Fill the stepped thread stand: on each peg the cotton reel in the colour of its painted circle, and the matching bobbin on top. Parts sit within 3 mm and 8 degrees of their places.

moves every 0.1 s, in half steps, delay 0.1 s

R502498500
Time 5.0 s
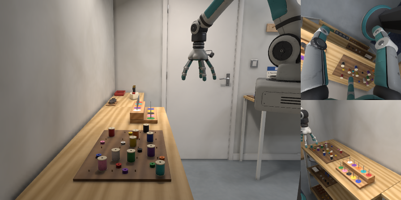C510 R563522559500600500459500409158t500410647i585472647m553573647r447573647l415472647e610407486

B501498502
B505491506
R502500500 B510482512
B515474518
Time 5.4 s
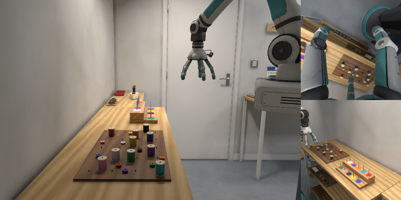C510 R560522561500600501461501408158t500410647i585472647m553573647r447573647l415472647e609407490

B519467524
B523460529
B526454533
B529450536
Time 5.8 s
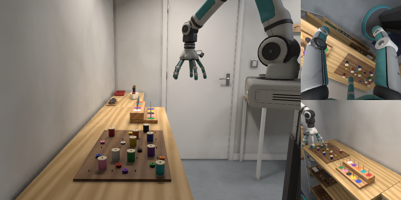C510 R549522574500600500469500405158t500410647i585472647m553573647r447573647l415472647e604407507

B532447539
B534444541
B534443542
B534443541
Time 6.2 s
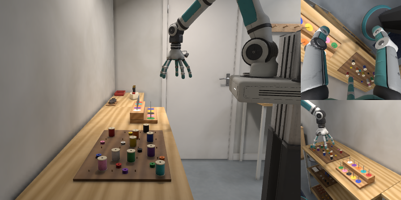C510 R531522591500600500481500402158t500410647i585472647m553573647r447573647l415472647e594407530

B533444540
B531447539
B529451536
B526456532
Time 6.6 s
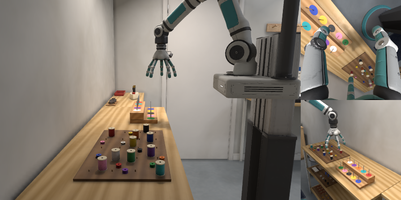C510 R511522605500600500493500400158t500410647i585472647m553573647r447573647l415472647e581407552

B522462528
B518469523
B514476517
B509484511
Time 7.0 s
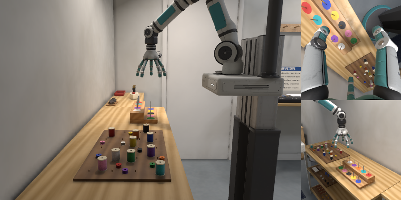C510 R499522612500600500500500400158t500410647i585472647m553573647r447573647l415472647e573407564

B504492506
hold
hold
hold
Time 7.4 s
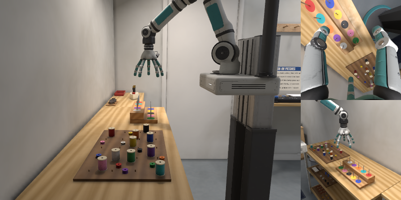C510 R498522612500600500501500400158t500410647i585472647m553573647r447573647l415472647e571407565

hold
R502500486t500501500i499500500l501500500
R503504466500502500500t500504500i496501500m498497500r502497500l504501500
R503518444500504500500t500507500i493502500m496494500r504494500l507502500
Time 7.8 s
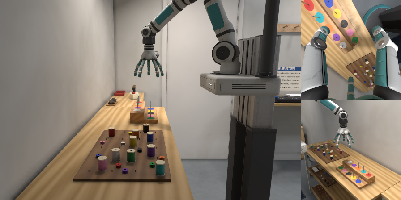C510 R497523608500600500501500400158t500412647i584473647m552572647r448572647l416473647e572407564

R502532428500504500500t500510500i491503500m494492500r506492500l509503500
R504540416500504500500t500510500i490503500m494491500r506491500l510503500
R504544412500506502500t500508500i490503500m494491500r506491500l510503500
R504546410498506502500t500506500i490504500m494491500r506491500l510504500
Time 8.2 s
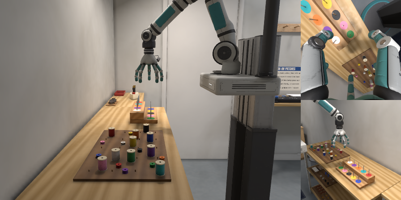C510 R498531590500600501497501400136t500424647i572476647m545561647r455561647l428476647e572406560

R504546410498506500500t500505500i490504500m493491500r507491500l510504500
R504546410498508500500t500506500i490504500m493491500r507491500l510504500
R504548410498508500500t500507500i490503500m493491500r507491500l510503500
R504548412500506500500t500508500i489503500m494491500r506491500l511503500
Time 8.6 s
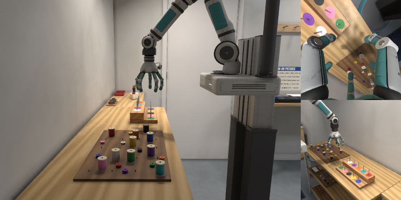C510 R498542570500600500491500400113t500431647i560481647m537551647r463551647l440481647e568407556

R504546412500506500500t500508500i489503500m493491500r507491500l511503500
R504546410498508500500t500508500i489503500m493491500r507491500l511503500
R504546412498508502500t500509500i489504500m493491500r507491500l511504500
R502546412498508502500t500509500i489504500m493490500r507490500l511504500
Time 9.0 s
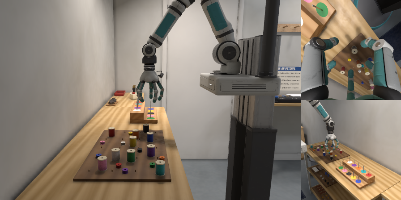C510 R499553550500600501486501401089t500441647i547484647m529540647r471540647l453484647e561410550

R502546412498506500500t500509500i489504500m493490500r507490500l511504500
R504546412498506500500t500510500i489504500m493490500r507490500l511504500
R504546412498506500500t500510500i489504500m493491500r507491500l511504500
R504546412498506500500t500511499i494502499m496495499r504495499l506502499
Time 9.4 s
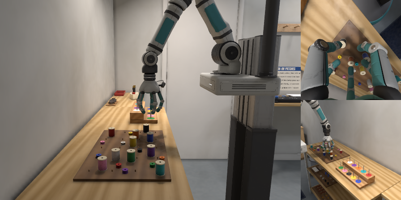C510 R499564529501600501481501402063t500453647i535489647m521529647r479529647l465489647e552415540

R502544414498506502500t500511499i495501499m497496499r503496499l505501499
R502540422498506502500t500511500
R504536436t500502500i495501499m497496499r503496499l505501499
R503530460t500508497i484505494m491487494r510487494l516505494
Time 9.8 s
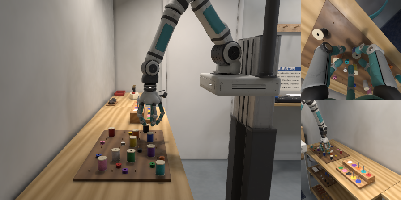C510 R500574512500600500477500403048t500465647i530490646m518525646r482525646l470490646e545421529

R501524480t500502500i500500501m500500501r500500501l500500501
R502512492t500503500i499501500m500499500r500499500l501501500
R502502500500502500500t500509497i492503496m495494496r504494496l508503496
Rt500501501i504499501m503504501r497504501l496499501
